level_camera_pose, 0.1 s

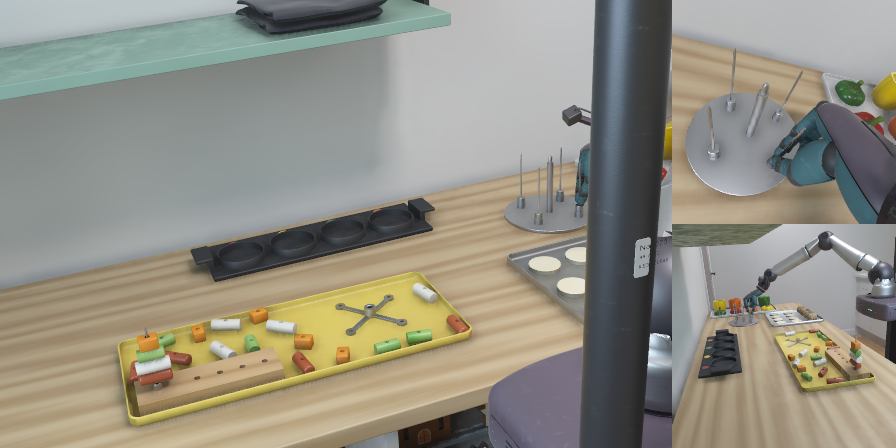R 395 632 1426, -27 96 2, 6 0 100, 0, tips 15 39 124, 16 52 126, 7 44 67, -9 40 60, -21 40 54. Base. Camera 1498, -4 41 91, 100 9 0
R599658607473596502506500600000t500500500i500500500m500500500r500500500l500500500 B500500500

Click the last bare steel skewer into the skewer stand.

Rt501507498i501491497m500500498r500501499l500501499
